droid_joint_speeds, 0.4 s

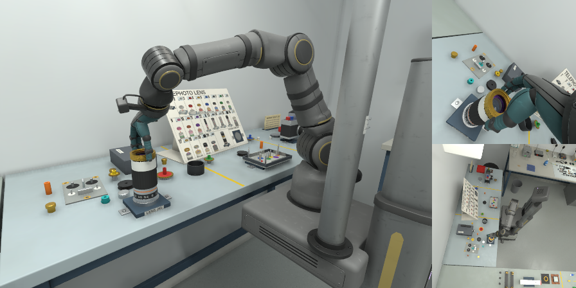R joints -55 20 22 85 -45 74 91, 293 412 141, 0 0 -100, 100 -6 0, 65, tips 13 0 104, 20 77 105, 6 77 105. Torso joints 462. Base. Camera -223 624 314, 73 -63 -27, -65 -76 2

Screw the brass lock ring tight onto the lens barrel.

[0.69, -0.38, 0.20, 0.45, 1.16, -1.17, -2.50, 0.14, -0.001, 0.005, 0.000, 0.000, 0.000, 0.000, 0.000, 0.000, 0.000, 0.000, 0.000, 0.000, 0.000]
